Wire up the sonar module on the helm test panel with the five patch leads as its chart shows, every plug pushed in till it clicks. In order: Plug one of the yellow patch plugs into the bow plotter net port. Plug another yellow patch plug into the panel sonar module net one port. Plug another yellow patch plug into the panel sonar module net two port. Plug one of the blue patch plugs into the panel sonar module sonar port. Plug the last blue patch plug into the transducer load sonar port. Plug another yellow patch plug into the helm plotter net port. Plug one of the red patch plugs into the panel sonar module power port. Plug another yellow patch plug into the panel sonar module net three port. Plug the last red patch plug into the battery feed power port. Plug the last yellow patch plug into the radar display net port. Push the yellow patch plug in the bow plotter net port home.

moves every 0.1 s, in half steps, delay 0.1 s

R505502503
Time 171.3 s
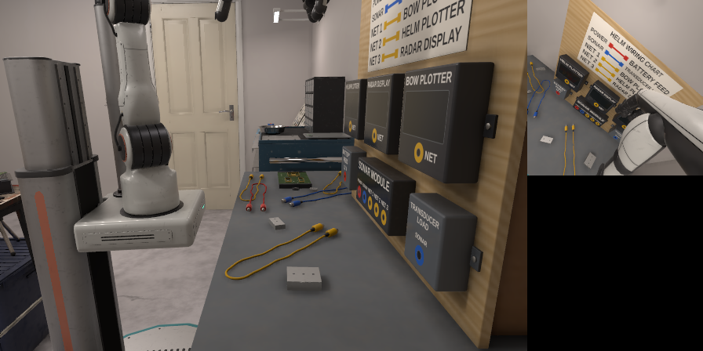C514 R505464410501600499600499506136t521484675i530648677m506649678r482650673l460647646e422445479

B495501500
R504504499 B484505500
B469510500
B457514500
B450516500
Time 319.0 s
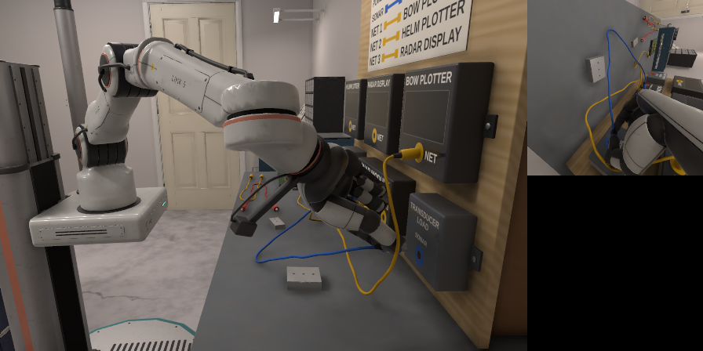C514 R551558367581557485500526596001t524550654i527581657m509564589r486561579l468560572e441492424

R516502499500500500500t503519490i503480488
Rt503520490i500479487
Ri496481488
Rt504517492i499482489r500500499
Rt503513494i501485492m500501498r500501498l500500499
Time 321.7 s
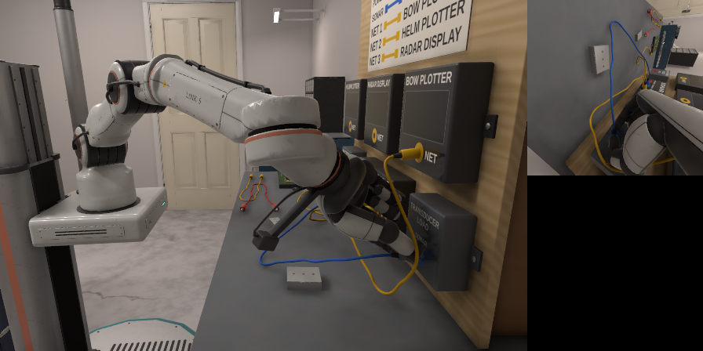C514 R557559367582556485500526597001t524550654i526581657m509564588r486562579l468560572e445498422

R522500495
hold
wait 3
R513500495t503518492i504481490m500499502r500499501l501499501
R507500496t501508496i501493495m500498507r500499502l501499502
R505500497t500496500i499506498m500497511r500498507l501498506
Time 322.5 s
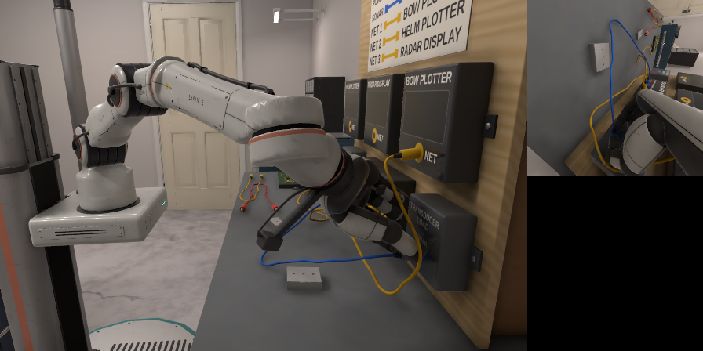C514 R558559367582555485500526597001t524550654i526581657m509564589r486561579l469560572e445500422

Rt500491502i499511500m500499508r500497508l501497507
R502498500t500490502i499511501r500498506
R493494504t500491501m499500503
R468472511502500500500t501495499i500501500m499500506r500500503l500500502
R446450524506502499500l500500502
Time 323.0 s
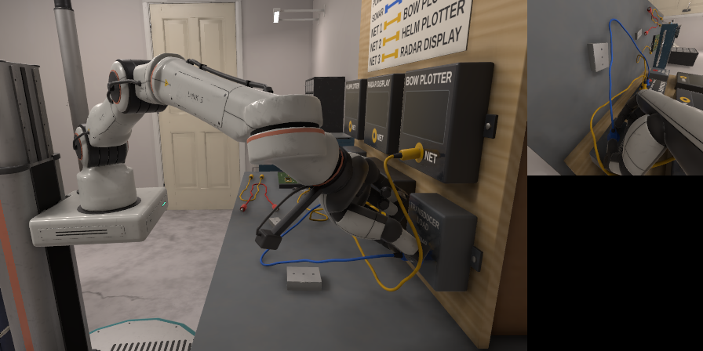C514 R557558367582555484501526597015t524541656i525593657m509562600r486558588l469556580e444497423

R453442549514504499500r500500503l501500502
R476452572520504500500t500502500r500500503l501500502
R498460586520500500500t500503500m500500501l501500502
R503462591518496500500r500499502l500500502
R501462594513490501500
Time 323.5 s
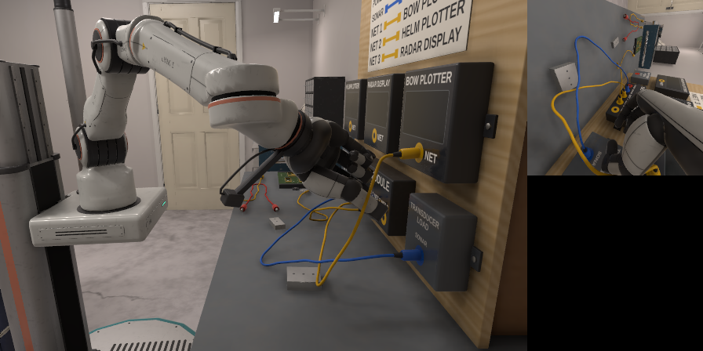C514 R547545382583555488504514599016t525540655i525593657m508562605r486558593l470556583e435477432

R499464594507482503500
R497464593503476503500
R497468593499472504500
R496474595495470505500
R494480597493472508500
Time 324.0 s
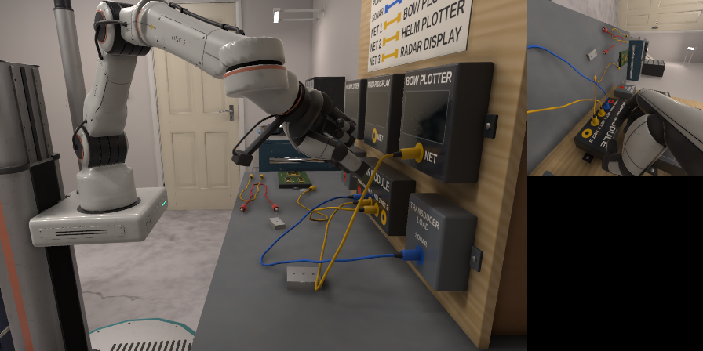C514 R545535407582557503489510599015t525541654i525593657m508561605r486557594l469556584e433467443

R496490597497476513500
R500500598499480516500
R505514599502486518500
R507524599504492520500
R507530599504496520500
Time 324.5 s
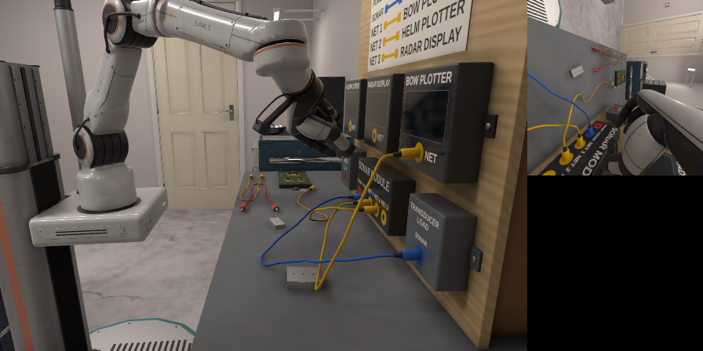C514 R543533434574566516470511595015t525541654i525593657m508561605r486557594l469556584e433462453

R506532595504496518500
R504532595503492516500
R502532596503490516500
R501532594501488512500
R500532596500486510500
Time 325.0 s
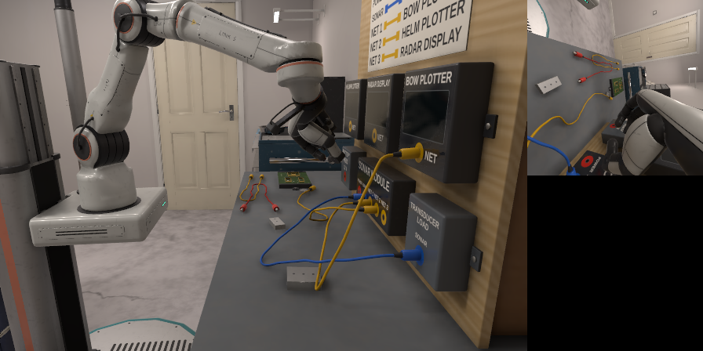C514 R543542461561577521464504593015t525541654i525593657m508561605r486557594l469556584e436460462

R499530594500484508500
R499530592501484506500
R499530592501482504500
R499530594501482504500
R498532595499482504500
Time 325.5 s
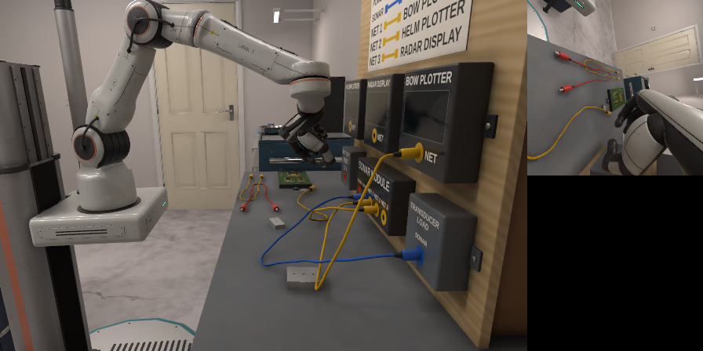C514 R541550487552581528450502587015t525541654i525593657m508561605r486557594l469556584e440461470

R497534593498480502500
R497536591500478502500
R498538588501478504500
R498542588499478506500
R501544582499478506500
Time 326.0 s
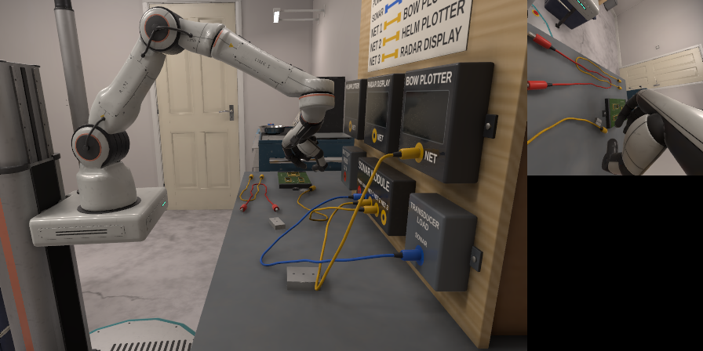C514 R538559513544583535435502576015t525541654i525593657m508561605r486557594l469556584e446464478

R503542561499482504500
R504536536500490502500
R504522518500496502500
R503512505
R504506501500498500500
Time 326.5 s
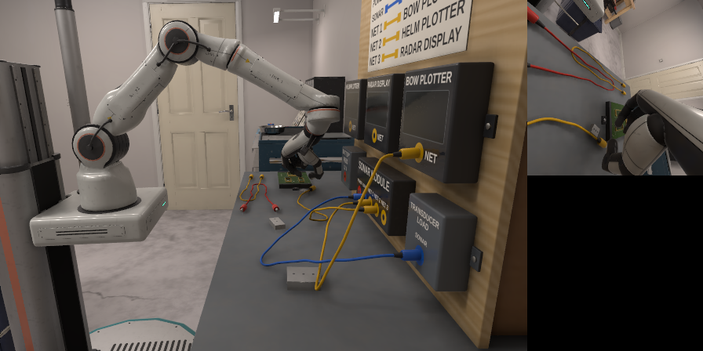C514 R537568528535585539425500567015t525541654i525593657m508561605r486557594l469556584e453470484

hold
hold
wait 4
R506502499
hold
hold
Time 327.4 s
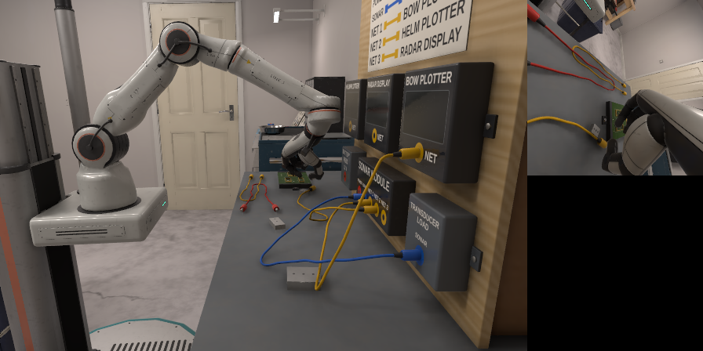C514 R537569528535585539425501566015t525541654i525593657m508561605r486557594l469556584e454471484

hold
R512512499512498491500
R520520500523496481500
R524526499526494478500
R525526501526492478500
R525526501526494478500
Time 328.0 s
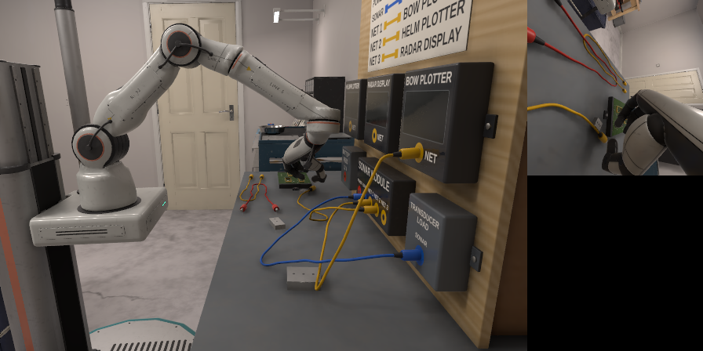C514 R540571529543575551423500564015t525541654i525593657m508561605r486557594l469556584e456473481

R525528501524494481500
R516530501516496486500
R508532500
R504526499
R502520500
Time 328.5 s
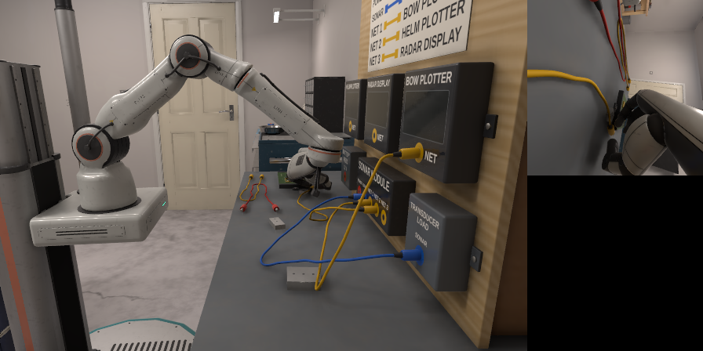C514 R544577530549558565420501560015t525541654i525593657m508561605r486557594l469556584e461480478

R504510499
Rt500501500
R504504499
hold
Rt500502500i500497500
Rt500504500i500495500
R504504499i500495500
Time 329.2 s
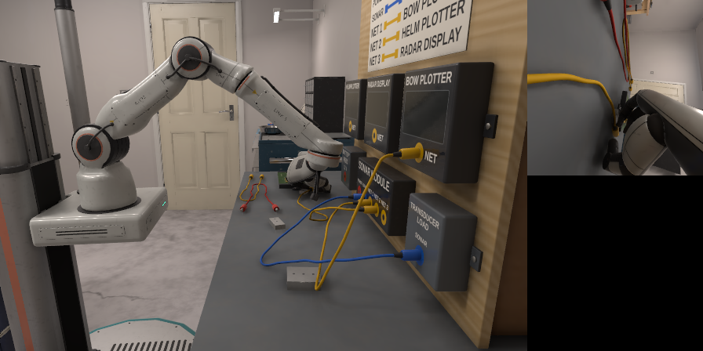C514 R544580530549559564420501560014t524542654i525592657m508561605r486557594l469556584e462480478

Rt500503500i500495500
Ri501494499
Rt501502500
Rt501503500i501494499
Rt500503500i500495500
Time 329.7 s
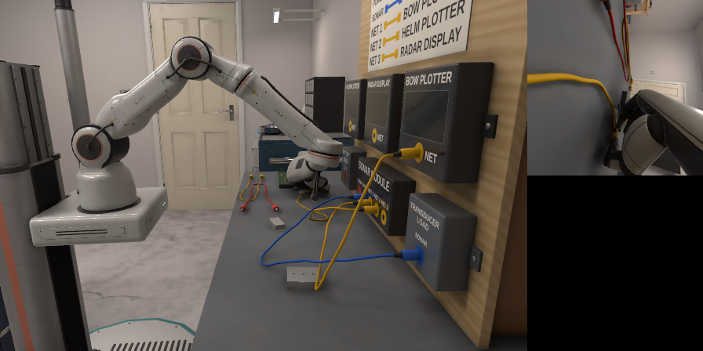C514 R544580530549559564420501560006t524546654i525586657m509561605r486557594l469556584e462480478

Rt500503500i500495500
Rt500504500i500499500
Rt501505497i501494496m500501498r500500498l501500499
Rt502512494i503487493m500500496r500500496l501500496
R504502499t503517491i504481489m500500495r500500496
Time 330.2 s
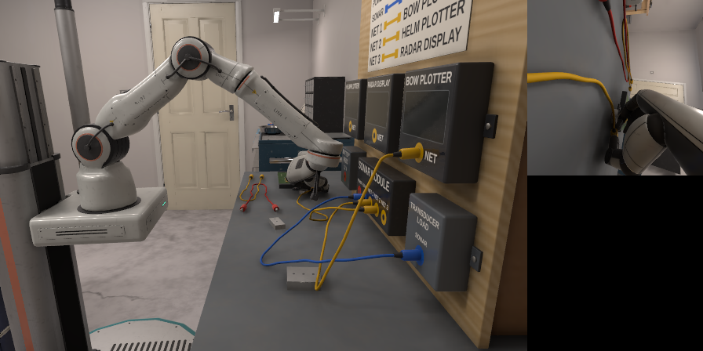C514 R544580530549559564420501560001t524550655i525583657m509562605r486557593l470556584e462480478

R504484499m500500495r500500496l501501496
R504462499t502518491i502481490m500500495r500500496l501501496
R501434496500508500500t502516493i502483492m500500496r500500496
R496418491498516500500t502514494i497486492m500500496r500501496l500501497
R493412485498524500500t505511495i491490493m500500496r500501496l500501497
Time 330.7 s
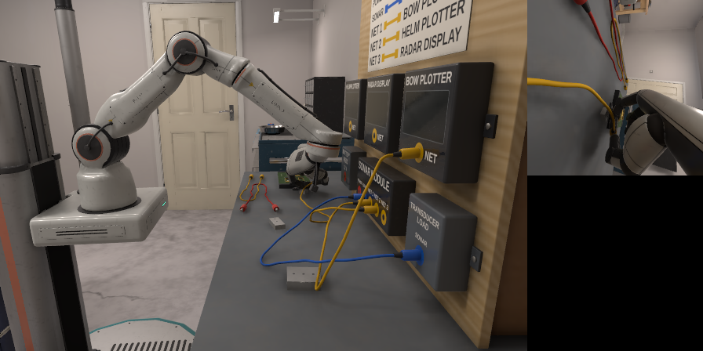C514 R544571530551559563422501562000t522551653i537578656m509562597r486557586l470557578e458475478

R490414480496528501500t506513494i496486491m500500496r499501496l500501497
R490414473496530501500t505516492i500483490m500501496r499501497l500501497
R492412471496530499500t504519491i503482490r499501497
R495418466498530498500m500502498r500502498l500501498
R496420462498532498500
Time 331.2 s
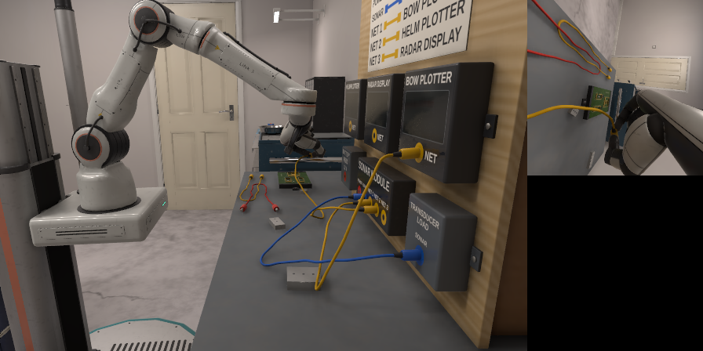C514 R542546523566560545441503581001t525549654i526580656m509563590r486558581l469559573e436457479

R496422454496532501500r500502499
R498424451496530501500
R501426445496530499500
R502432440496530499500
R505436436496532499500
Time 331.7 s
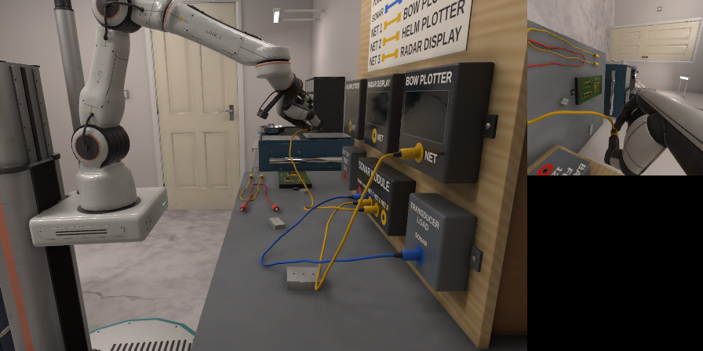C514 R541525509576561522467506594002t525549654i526580656m509564589r486560579l469559572e415448480

R508442431496532499500
R513454424496532499500
R516468421496530501500
R525484435496526501500
R532496458496518499500
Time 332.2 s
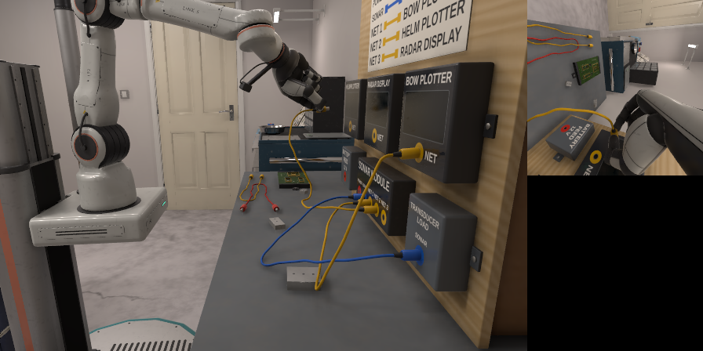C514 R543510488579561498496509600002t525549654i526580656m509564589r486560579l469559572e404446481

R523504481498510498500
R509504494
hold
Rt503516492i503486492m500500499r499501499
R504504499498500500500t503511495i502490495m500501498r499502498l500501499
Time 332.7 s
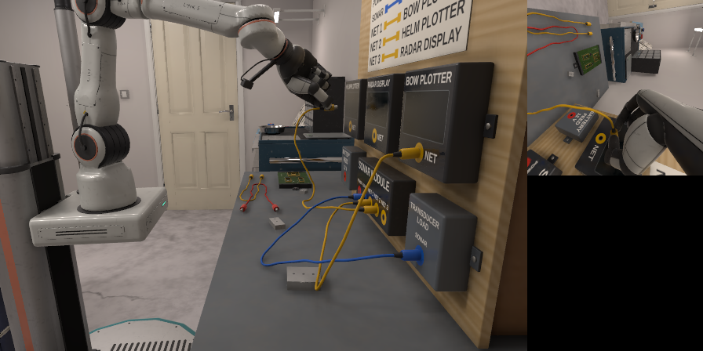C514 R547509483579560490505510599002t525549654i526580656m509564589r486560579l469559572e405446481

Rt502508496i501493496
R504502499r500501500
Rm500499501l501499501
R508508500
R515524501501498504500
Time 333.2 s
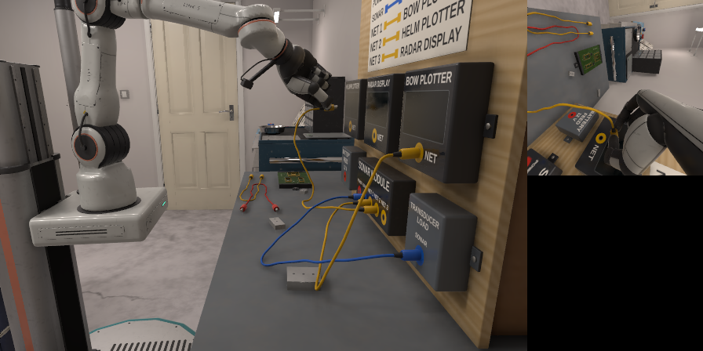C514 R547509483579560490505511599002t525549654i526581656m509565588r486562579l469560571e405446481

R521536502499496506500
R523540501499496506500
R523540503501496506500
R523540503501496506500
R523534501499496506500
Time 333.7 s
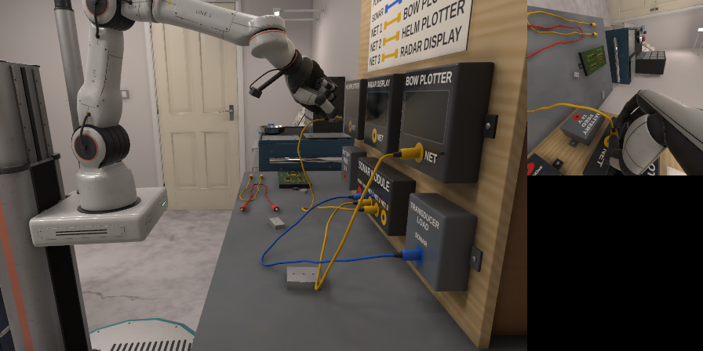C514 R551518483577564492501511599002t525549654i526581656m509564589r486562579l469560572e413448479

R520520500
R518504500
hold
hold
hold
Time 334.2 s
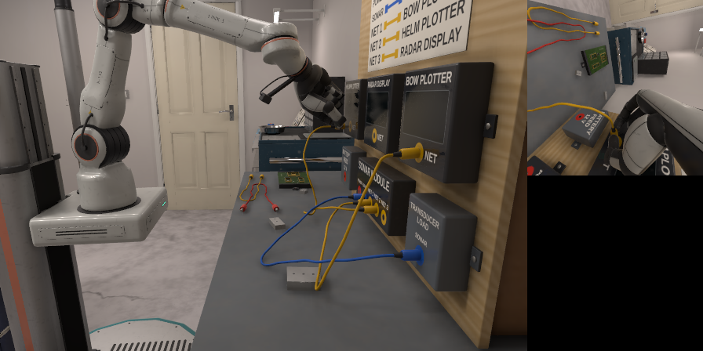C514 R555522484575566493499511599002t525549654i526581656m509564589r486562579l469560572e419450478

R503502497502498500500
R505502497
R512502498
R516502499
R516504499
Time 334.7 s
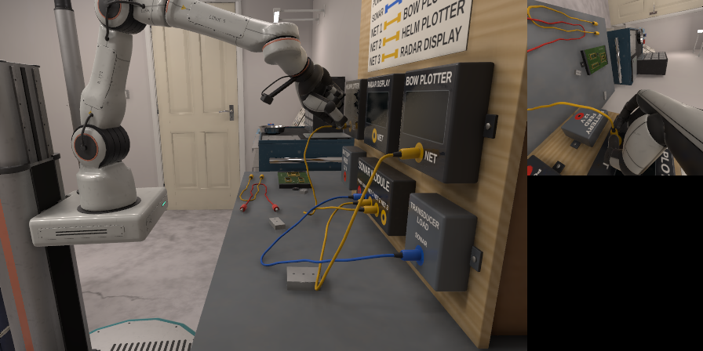C514 R556522484575566494498510599002t525549654i526581656m509564589r486562579l469560572e419450477

R512502499500500498500
R510502498t501511496i501491496
Rt501513495i502489495
Rt501515494i502487494
Rt501516493i503485493
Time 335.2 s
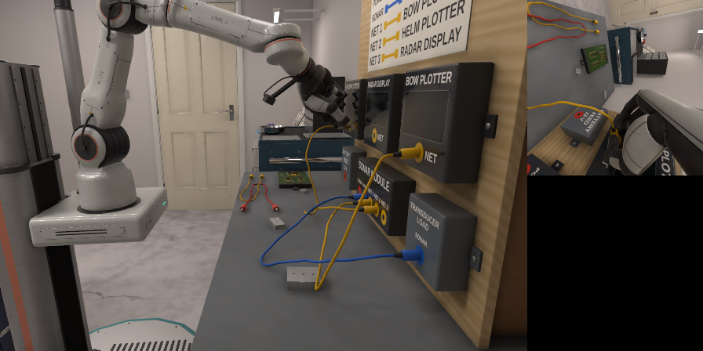C514 R557522484576565494498511599002t526549654i526581656m509564589r486562579l469560572e421450477

Rt502519491i504482491
R512502499501500496500
R514504499501498494500i499483490
R515506503501498494500i492485490
R519504504501500494500
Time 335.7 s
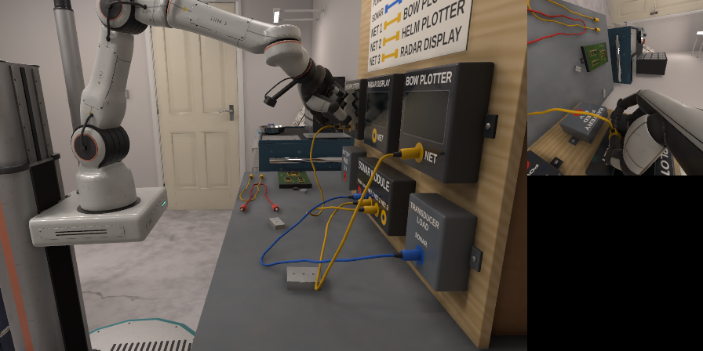C514 R558522483578563495498510599001t523550654i530580656m509564589r486562579l469560572e421450477

R520502500499500494500
R518504498
R514502499
hold
hold
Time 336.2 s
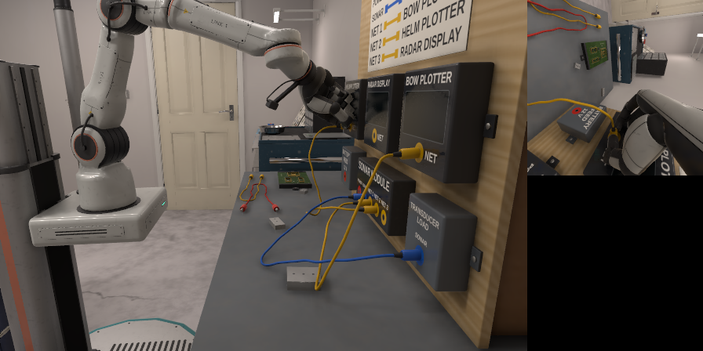C514 R559522484580560495498511599002t527549654i526580656m509564589r486562579l469560572e421451477

hold
hold
hold
hold
hold
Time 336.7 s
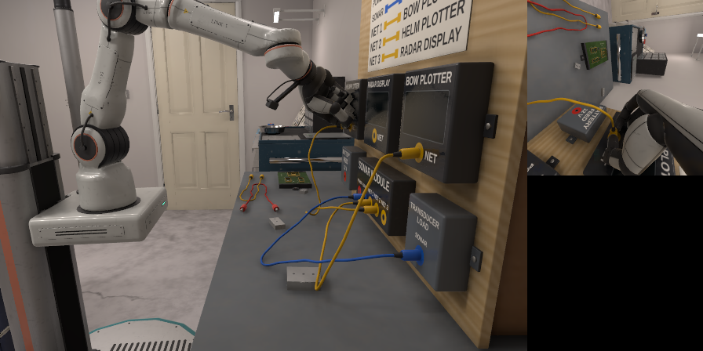C514 R560522484580560495498511599002t527549654i526580656m509564589r486562579l469560572e421451477

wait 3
R510504498t500515493i502487493
R506504499t500505498i501495498
R504502499t500499500i501500500
Rt500498500i500501500
R502502500i500502500
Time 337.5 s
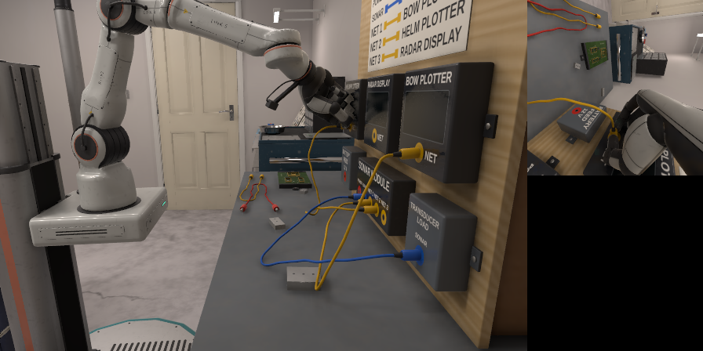C514 R559522484580560495498511599003t526548654i526581656m509564589r486562579l469560572e421450477

R494496499t500498500i499502500
R464472502502502498500t500494501i499507500m500499503r500499502l500499502
R432454506503506495500t499493500i499509500m500499508
R420464517510514490500t499496500i499507500m500499508r500497508l501497507
R429494523515522485500t499499500m500500509r500498505l501498504
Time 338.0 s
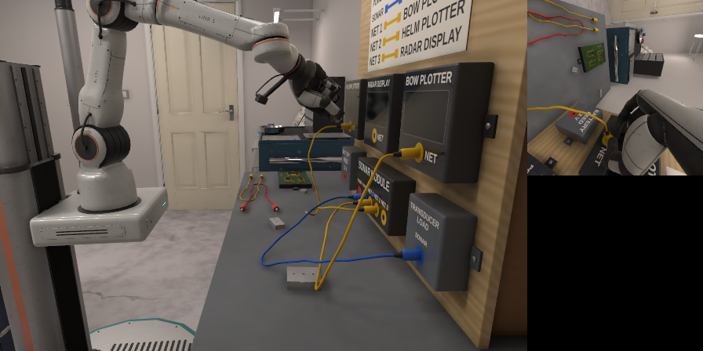C514 R551516484581558494500510600012t526542655i525588656m509563592r486561581l468559573e411447479

R448520523519528482500t499501500m500500508r500498509l501498508
R466532522519530482500m500499507r500499507
R477540519517528484500m500500503r500499506l501499506
R487542517516526486500m500500502l501500502
R495542515514526491500l501500501
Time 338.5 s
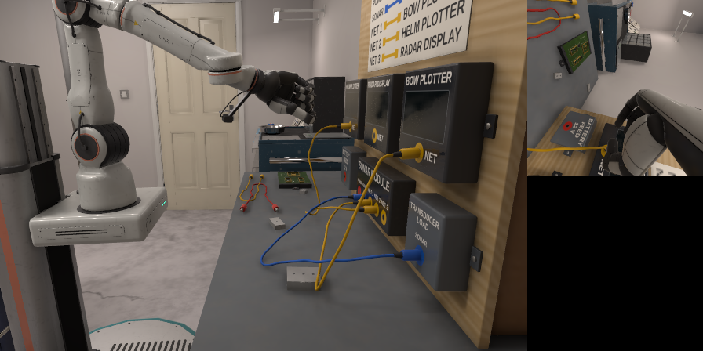C514 R538518489586547482525491596014t525541654i525592656m509562604r486558593l469555583e390445484

R503538514513522493500
R507536515511520494500
R510534516509520496500
R510532516510520498500
R512532516510522498500
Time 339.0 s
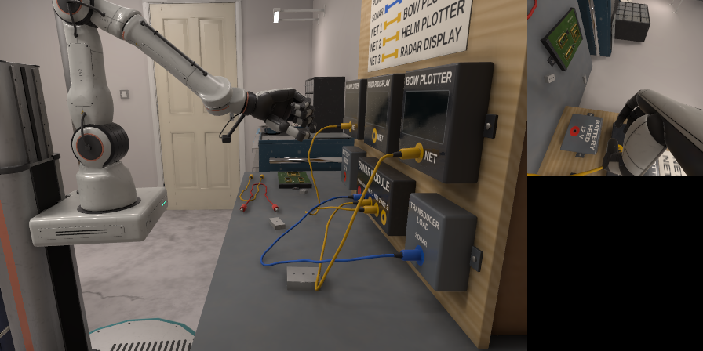C514 R537528493584545469545478587014t525541654i525592656m509562605r486557593l470555584e391445484

R514530517508522498500
R512528518506522499500
R512526518506522501500
R512526520506522501500
R510524520506524501500
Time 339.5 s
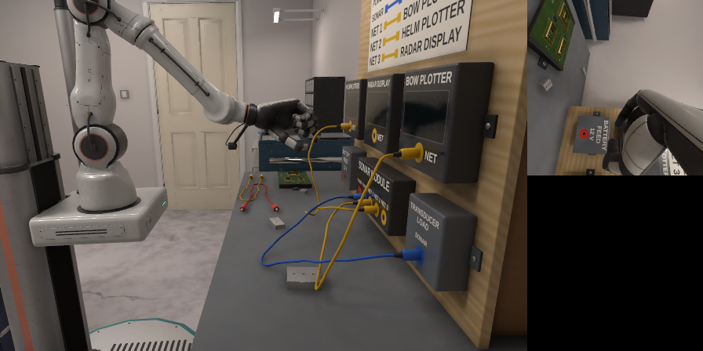C514 R539536496575549455562471573014t525541654i525592656m509562605r486557593l470555584e399445485

R508526519507528503500
R508522519505528503500
R510522520505530505500
R509524523503534505500
R507526525504536507500
